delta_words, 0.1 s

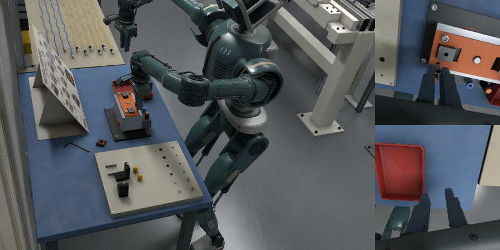R -144 991 1641, -1 100 -1, -60 0 80, 24. L -51 1032 1293, 1 100 0, -35 0 94, 9. Base. Camera 1155, 9 65 76, 99 -13 0

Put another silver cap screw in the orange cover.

R right 0 L right 1 down 4 tipaway 0 close 9 B500500500
